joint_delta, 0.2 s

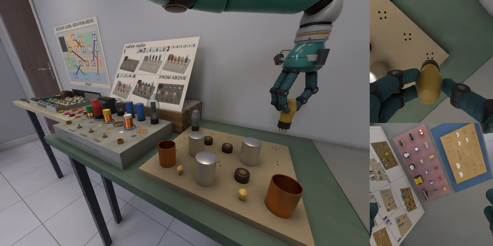R joints -27 111 70 116 -58 105 132, 297 -365 334, 0 1 -100, 0 100 1, 126, tips 0 -75 146, 12 74 147, -12 74 147. L joints 98 39 -75 57 -87 88 7, 614 148 136, 1 0 -100, 86 -51 1, 23, tips 0 19 144, 12 -21 145, -12 -21 146. Torso joints 467. Base. Head 49 23. Camera 168 70 236, 61 69 -39, 75 -66 0

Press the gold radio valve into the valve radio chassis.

L511501503501505513504485t500472485i500523491m500523491
